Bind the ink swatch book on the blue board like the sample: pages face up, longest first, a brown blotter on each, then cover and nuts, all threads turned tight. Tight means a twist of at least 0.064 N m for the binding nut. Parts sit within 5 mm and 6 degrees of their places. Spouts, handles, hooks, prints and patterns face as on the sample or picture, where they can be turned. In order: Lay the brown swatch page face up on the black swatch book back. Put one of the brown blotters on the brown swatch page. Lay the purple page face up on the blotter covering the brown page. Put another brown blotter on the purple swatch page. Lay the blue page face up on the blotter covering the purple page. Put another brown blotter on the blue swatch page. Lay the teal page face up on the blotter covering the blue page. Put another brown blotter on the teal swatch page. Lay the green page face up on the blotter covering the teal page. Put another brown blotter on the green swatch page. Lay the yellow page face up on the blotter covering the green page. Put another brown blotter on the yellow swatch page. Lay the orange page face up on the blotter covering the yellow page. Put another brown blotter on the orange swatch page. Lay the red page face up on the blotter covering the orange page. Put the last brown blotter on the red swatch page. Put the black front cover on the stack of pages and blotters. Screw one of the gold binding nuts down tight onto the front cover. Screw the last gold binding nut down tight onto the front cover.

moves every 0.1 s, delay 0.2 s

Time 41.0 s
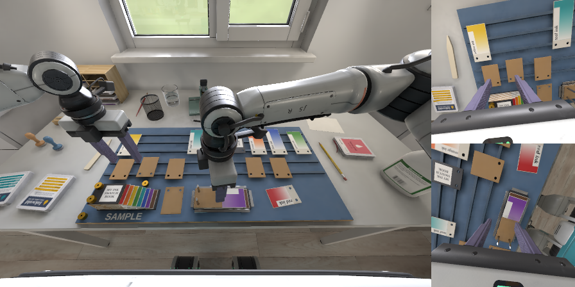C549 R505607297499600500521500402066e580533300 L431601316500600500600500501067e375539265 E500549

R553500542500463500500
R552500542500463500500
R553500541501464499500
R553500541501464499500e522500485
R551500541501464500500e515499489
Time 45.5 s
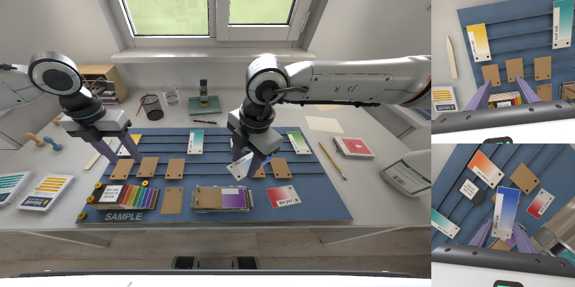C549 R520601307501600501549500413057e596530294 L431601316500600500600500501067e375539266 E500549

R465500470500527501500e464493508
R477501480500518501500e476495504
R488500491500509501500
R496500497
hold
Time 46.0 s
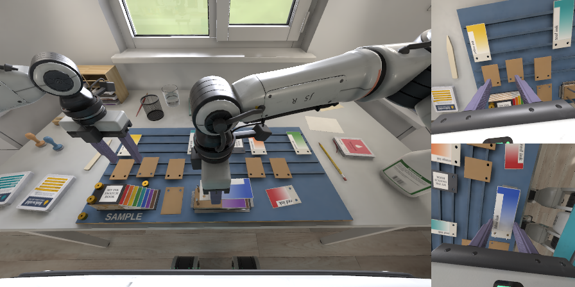C549 R501601291500600501503501400057e575526300 L431602316500600500600500501067e375539266 E500549

R500500500
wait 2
R498500500
R496500500
R492500500
R490501500
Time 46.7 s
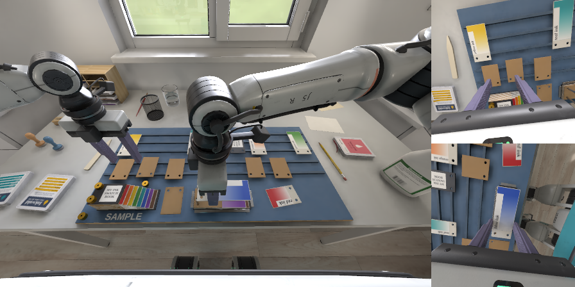C549 R500601291500600500502500400057e574525300 L431601316500600500600500501067e375539265 E500549

R493504500
R497506500
R499508500
R500511500
R500516500
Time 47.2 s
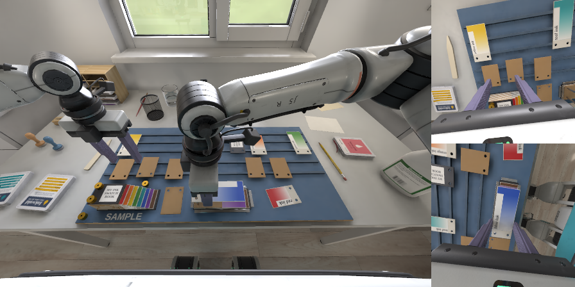C549 R497603291500600500502500400057e571526301 L431601316500600500600500501067e375539265 E500549

R500519500
R500517500
R500514500500500500510
R500509500500500500509
hold
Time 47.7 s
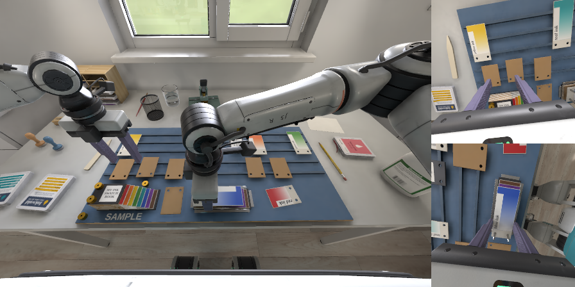C549 R497612290500600500502500400057e570531302 L431601316500600500600500501067e375539265 E500549

hold
hold
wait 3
R500495500
R500490500
R502487501500498500500
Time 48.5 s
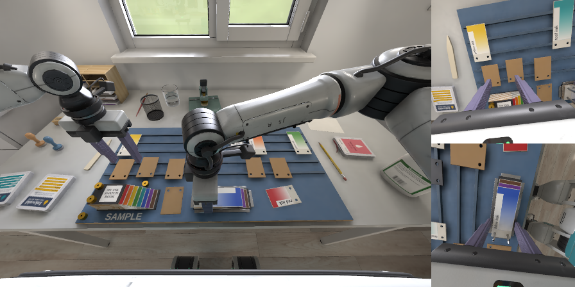C549 R497613290500600500502500400066e570532302 L431601316500600500600500501067e375539266 E500549

R505487503500495500500
R513492509500486500500
R522498516500475500500
R531500522500465500500
R537500526500459499500
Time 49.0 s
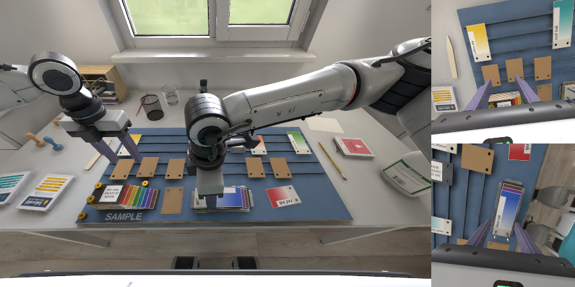C549 R499608292500600500512500401066e574529301 L431601316500600500600500501067e375539266 E500549

R540500528500455499500
R541500529500454499500
R541500529500454500500e534502485
R540500528500455500500
R535500525500460499500
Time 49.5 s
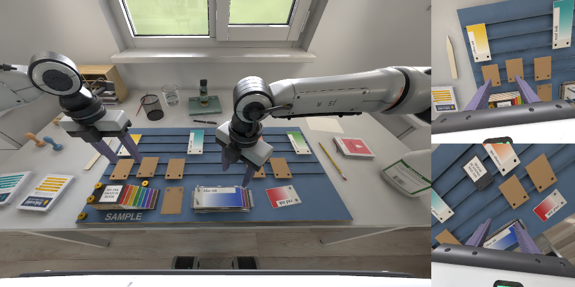C549 R519608306500600500578500437066e593533296 L431601316500600500600500501067e375539265 E500549

R528501520500468499500
R517500513500479499500
R508500506501489500500
R503500502
hold
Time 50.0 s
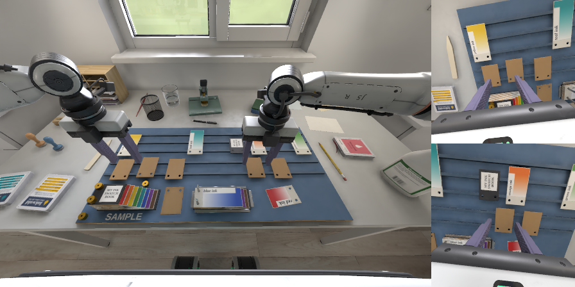C549 R536608318500600499600500497066e605535289 L431602316500600500600500501067e375539265 E500549

R500500500500500499500
hold
hold
R499502500
R499504499
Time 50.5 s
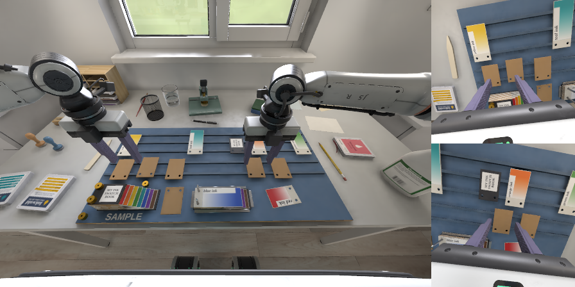C549 R537608319500600500600500501066e606535289 L431602316500600500600500501067e375539265 E500549

R499510498
R499515498
R500516499
R500513500500500500488
R500508501
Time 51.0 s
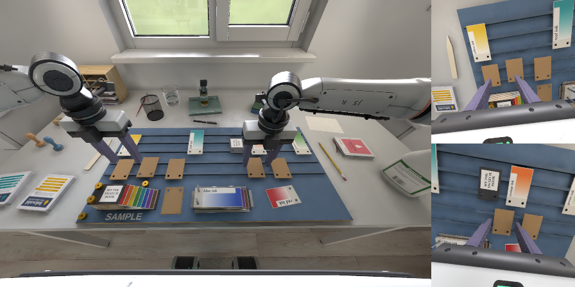C549 R537612318500600500600500501066e605537289 L431602316500600500600500501067e375539266 E500549

hold
R500501500
hold
hold
R500500500500500500496
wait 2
R500494499 L504500502
R500486499 L510500505
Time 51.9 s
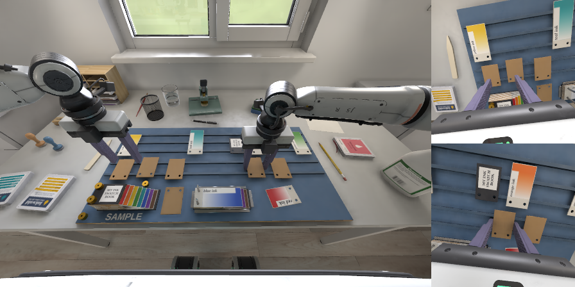C549 R537616318500600500600500501057e605538290 L431602316500600500600500501067e375539266 E500549

R499474499500502500500 L525500513
R495466498500506500500e499481499 L539500522
R488473492499515500500 L551500528
R480485485499524500500 L557500531
R472494478500534500500 L560500533501499500500
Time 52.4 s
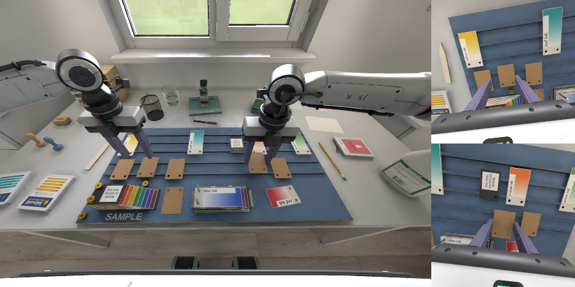C549 R536606318500600501600500497057e605533289 L441602321500600499600500501067e382539275 E500549

R467498474500542500500 L560502533e554497535
R464500472500545500500 L554508530
R464501472500546501500e470490511 L545514526
R464500472500546501500 L530515517
R465499473500545501500 L515511509
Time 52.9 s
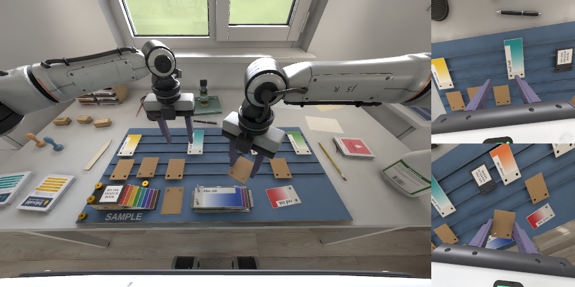C549 R520602306501600500577499436057e593528295 L472603338499600499600501502067e411538297 E500549

R468500476500540500500 L504506504
R474500480500532500500
R484500488500521501500 L500500500
R492500494500511501500
hold
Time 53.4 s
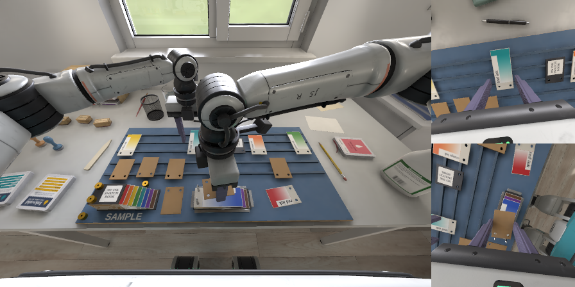C549 R503601292501600500511500401057e576523299 L481608343500600500600500502067e420541300 E500549

hold
hold
hold
hold
R497500500 L500501500
R494500500
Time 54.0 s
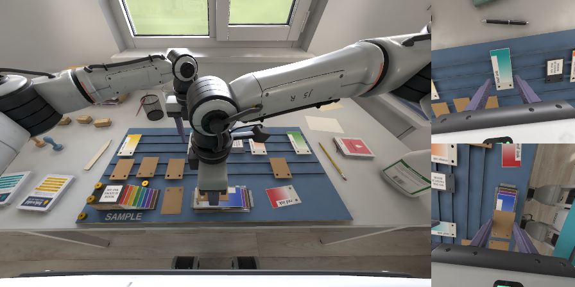C549 R501601291500600500501500400057e574523300 L481608343500600500600500502067e420541300 E500549

R491501500 L500503500
R490503500 L501506499
R494506500 L501509499500501500500
R498509500 L501510499
R500514500 L500510500
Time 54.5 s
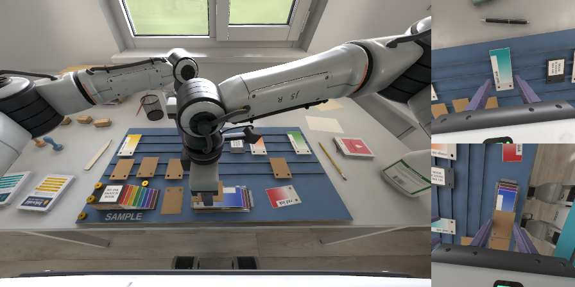C549 R497602290500600500502500400057e570523300 L481610343500600500600500502067e420541300 E500549

R500518500 L500511500
R500519500 L500510500
R500517500500500500510 L500507500500500500488
R500511500500500500509 L500503500
L500501500
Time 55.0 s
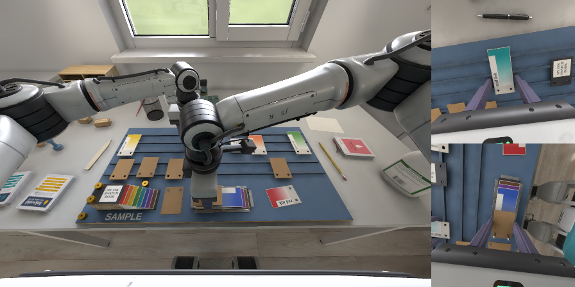C549 R497611291501600500501500400057e569528301 L481615343500600500600500501067e420544300 E500549

R500501500 L500501500
hold
L500501500500500500496
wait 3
R500492500 L500494500
R501483501e504489498 L500486500
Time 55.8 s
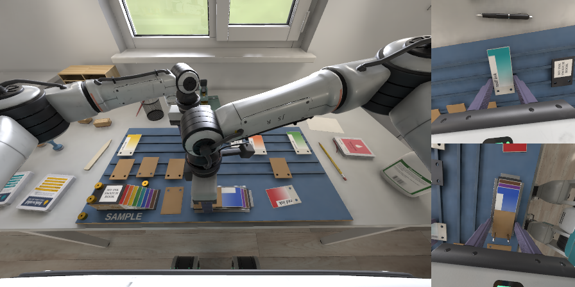C549 R497613291500600500501500400066e569529302 L481616343500600500600500501057e420545300 E500549

R505475502500497500500e508484496 L500473500
R511472504500492500500 L500466500e501480500
R527481510500482500500 L500472500
R543493516499472500500 L500485500
R556500522499465500500 L501495499500501500500
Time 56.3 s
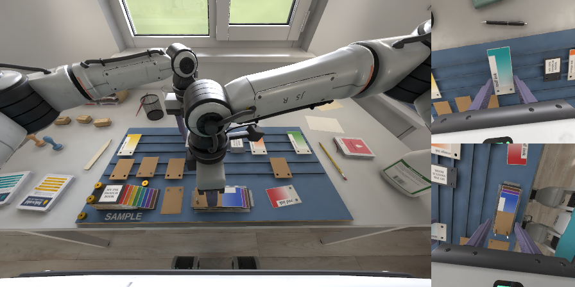C549 R500602292500600500511500401066e573523300 L481603343500600501600500501057e420539300 E500549

R562500524500460500500 L502498496500504500500
R565500524500457500500e558508472 L505499485500513500500
R565500525500457499500 L510500473500523500500
R565500525500457499500 L514501461500533500500
R564501525500458499500 L517501452499541500500
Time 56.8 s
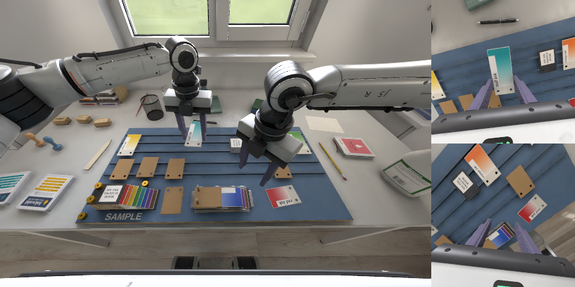C549 R532601304499600500573500432066e603528290 L483601338500600501599500487057e419537299 E500549

R558501522501461499500 L519500447499545501500
R549500519501467499500 L519500446499547501500
R533500513500478499500 L519500446499547500500e507497502
R517500507500489499500e505498493 L518500447499545500500e511497503
R506499503501496499500 L516500454499539500500
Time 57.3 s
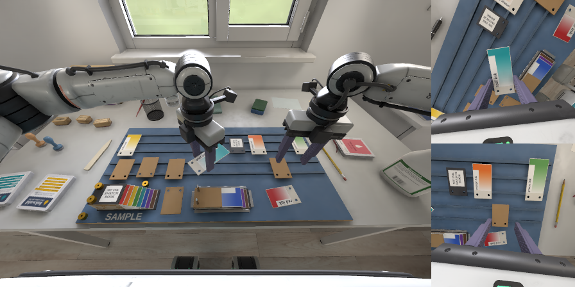C549 R563601316499600500600501494066e623534272 L493601311500600501558501419057e418538299 E500549

L513500462499532500500
L508500476499521500500
L504500488500510500500
L502500495500504500500
hold
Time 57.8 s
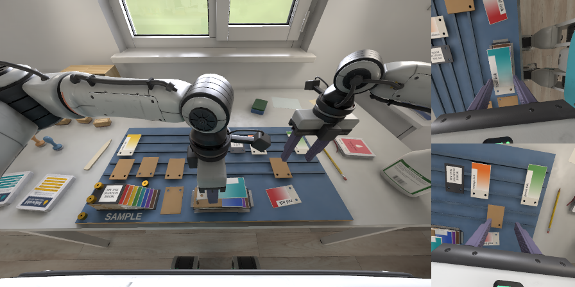C549 R566601317500600500600500501066e625533270 L500601291500600500503500400057e425537301 E500549

hold
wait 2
L497500501
L494500500
L491501500
L491503500
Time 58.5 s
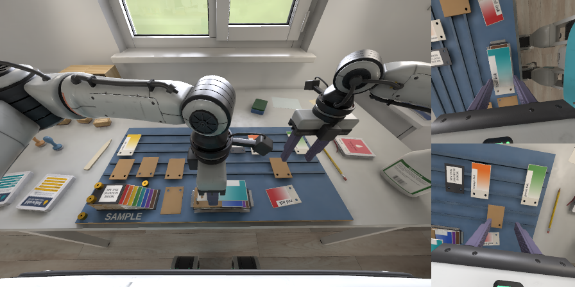C549 R566601317500600500600500500066e625533270 L500601291500600500501500400057e425537301 E500549

L494506500
L498509500
L500514500
L500517500
L500518500
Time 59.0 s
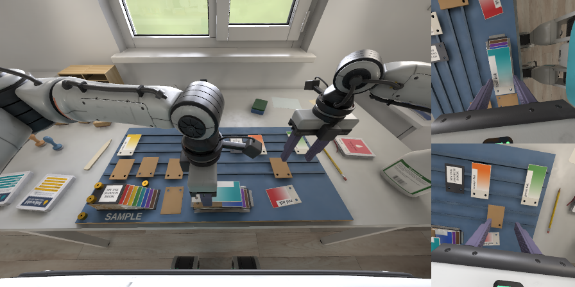C549 R566601317500600500600500500066e625533270 L496604291500600500501500400057e422539300 E500549

L500516500500499500510
L500510500500499500509
hold
hold
hold
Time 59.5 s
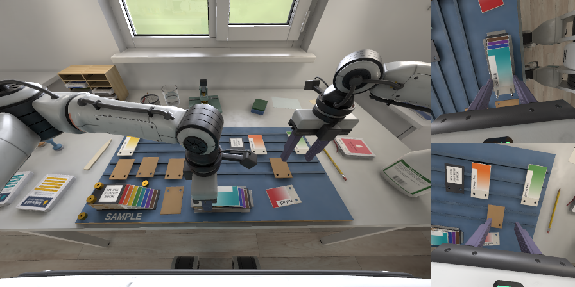C549 R566601317500600500600500500066e625533270 L496612291500600500502500400057e422544300 E500549

hold
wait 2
L500494500
L500487500500501500500
L499478500500502500500
L497473500500505500500
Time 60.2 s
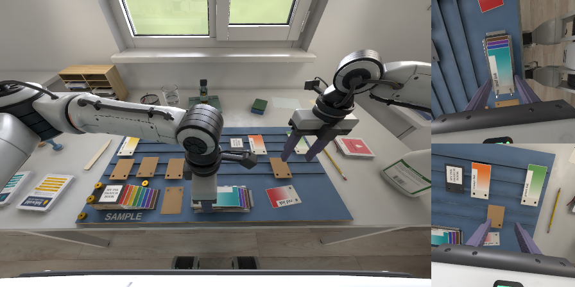C549 R566601317500600500600500500066e625533270 L496611291500600500501500400066e422543300 E500549

L491481500500514500500
L486492500500524500500e485493495
L480498500500534500500
L476499500500541500500
L473499499500545501500
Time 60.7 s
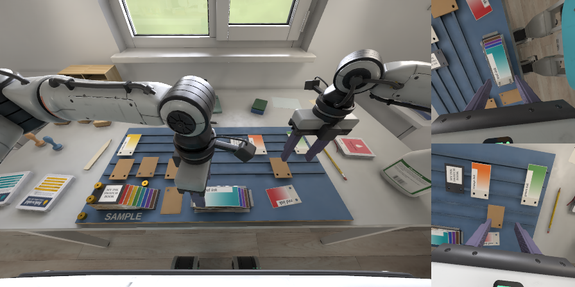C549 R566601317500600500600500500066e625533270 L493601291500600500480500402066e418537299 E500549

L473500500500546501500
L474501500500545500500
R500501500 L474501500500544500500e473501485
L477500500500539501500
L482500500500531501500
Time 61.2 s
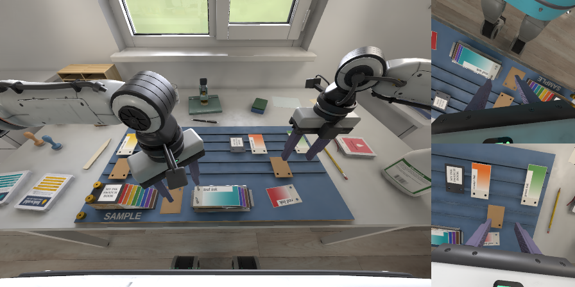C549 R566600317500600500600500500066e625533270 L478600290501600500414501448066e403540293 E500549

L489501500500520501500
L494500500500510500500
L498500500500504500500
hold
hold
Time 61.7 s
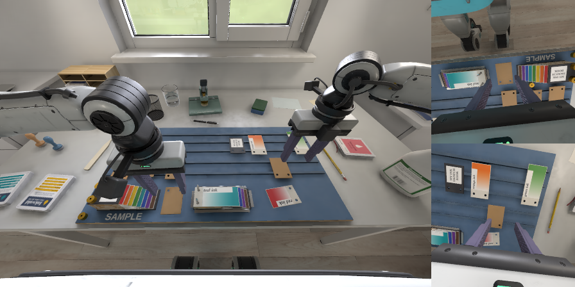C549 R566602317500600500600500500066e625533270 L470601290500600500400500495066e395541288 E500549

hold
hold
L500501499
L499503499
L498507498500501500500
L498512498
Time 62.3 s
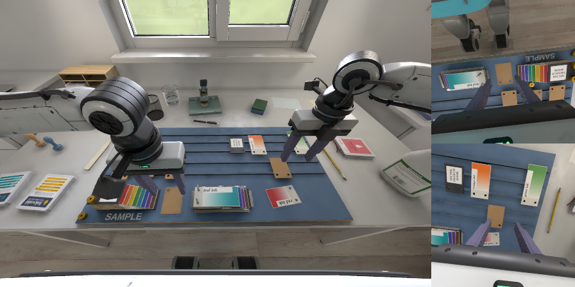C549 R566601317500600500600500500066e625533270 L470602290500600500400500496066e395541288 E500549

L499517499
L500521500
L500523500
L500521500
L500517500
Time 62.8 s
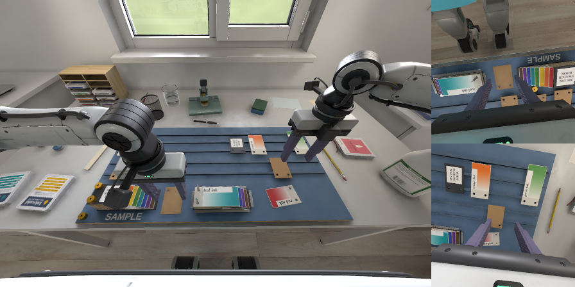C549 R566601317500600500600500500066e625533270 L469610290500600500400500497066e394545287 E500549

L500512500501500500488
L500507500
hold
L500501501
hold
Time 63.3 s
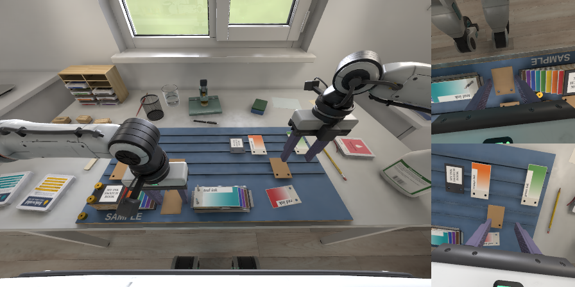C549 R566601317500600500600500500066e625533270 L469617290500600500400500497066e394550286 E500549

hold
hold
L500501500500500500496
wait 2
R502500503 L500495500
R505500507 L500487500
R513500516 L501473500500498500500
R521500527 L503463500499495500500
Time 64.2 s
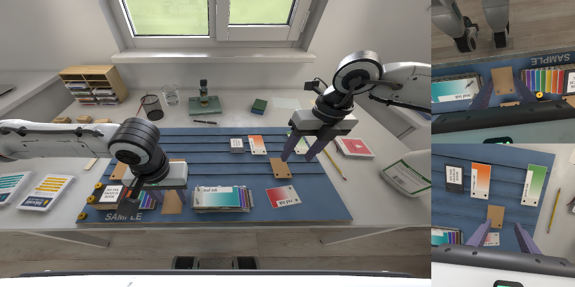C549 R566601317500600500600500500066e625533270 L469617290500600500400500497057e395550286 E500549

R528501537 L510468500499486500500e511479509
R532503542500499500500 L517480501500476500500
R530510539 L524491501500466500500
R525515533 L529497501499459500500
R516514521 L531500501500455500500
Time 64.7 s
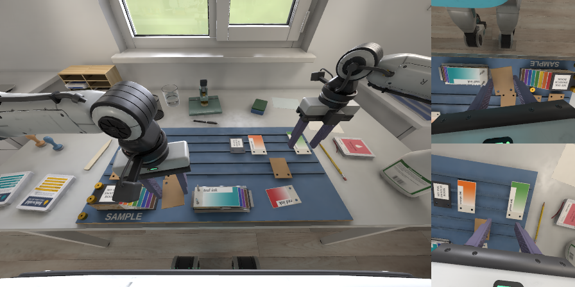C549 R578602333500600500600500501066e623534273 L473602290500600500403500476057e399541290 E500549

R508510510 L532501501500454500500
R503504504 L532500501500454499500
L530500501500456499500e529493509
Re500497500 L526500501500461500500e526492507
L522500500500468500500e521498506
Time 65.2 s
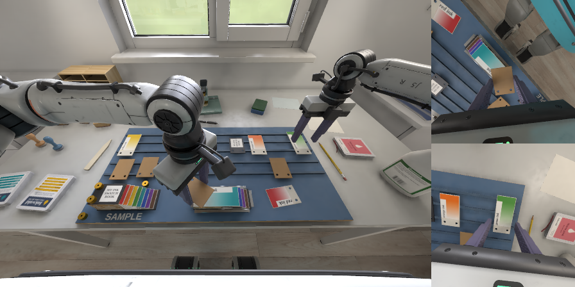C549 R586608343500600500600500501066e620537277 L490601290499600499452499412057e416540299 E500549

Re499498501 L514500500500480500500e513500504
L506501500501490499500
L502500500
L500499500500499500500
L500500500
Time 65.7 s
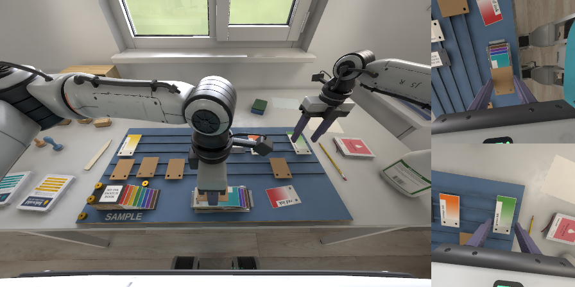C549 R586608343500600500600500501066e620536277 L500601290500600500500500400057e426537301 E500549

R500501500
hold
hold
L497500500
R500501500 L494500500
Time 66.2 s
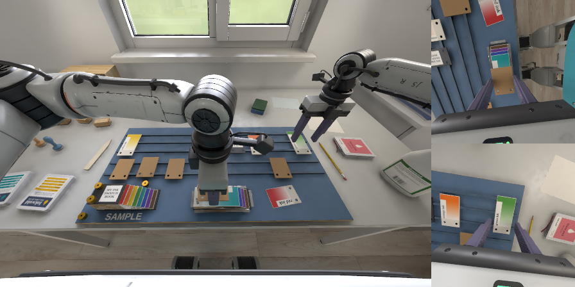C549 R586608343500600500600500501066e620536277 L500601291500600500501500400057e426537301 E500549

R500503499 L491501500
R500506498 L491502500
R500508498 L494505500
R500510499 L498509500
R500511500 L500514500
